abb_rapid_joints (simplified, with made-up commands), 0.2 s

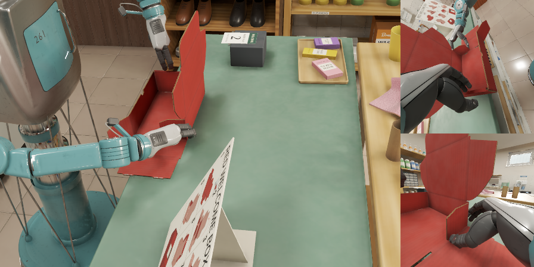R joints 20 32 -26 88 90 -37 -18, 503 -125 880, 3 73 -68, 91 27 32, 59, tips 27 12 124, 21 88 125, 5 85 125. L joints 72 46 -78 123 60 -70 12, 415 126 966, 5 22 -97, -48 86 17, 31, tips 15 -24 124, 21 -70 125, 4 -70 125. Torso joints 350. Base. Camera 836 -1095 1690, -21 76 -62, 98 20 -7
T_ROB_R: MoveAbsJ [19.9,31.5,-25.8,88.0,90.4,-36.7,-17.8], v10, fine, tool0;
T_ROB_R: g_MoveTo 58.8;
T_ROB_R: Set_thumb [26.6,12.3,124.1];
T_ROB_R: Set_index [20.7,87.6,125.0];
T_ROB_R: Set_middle [4.6,84.6,125.1];
T_ROB_L: MoveAbsJ [71.9,46.3,-77.9,122.7,60.0,-69.6,12.0], v10, fine, tool0;
T_ROB_L: g_MoveTo 30.9;
T_ROB_L: Set_thumb [15.2,-23.8,124.4];
T_ROB_L: Set_index [21.1,-69.6,125.3];
T_ROB_L: Set_middle [4.2,-69.9,125.0];
Set_torso [349.8];
Set_base [0.0,0.0,0.0];

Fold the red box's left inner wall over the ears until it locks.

T_ROB_R: MoveAbsJ [19.7,31.0,-25.8,87.0,90.8,-36.8,-19.9], v30, fine, tool0;
T_ROB_R: g_MoveTo 62.0;
T_ROB_R: Set_thumb [15.6,7.7,124.4];
T_ROB_R: Set_index [21.4,85.5,125.2];
T_ROB_R: Set_middle [4.6,84.4,125.1];
T_ROB_L: MoveAbsJ [71.6,45.5,-78.4,124.6,53.0,-74.1,21.0], v40, fine, tool0;
T_ROB_L: g_MoveTo 30.7;
T_ROB_L: Set_thumb [14.6,-24.3,124.0];
T_ROB_L: Set_index [21.1,-69.7,126.0];
T_ROB_L: Set_middle [4.2,-69.8,125.1];
Set_base [-0.1,0.0,0.0];
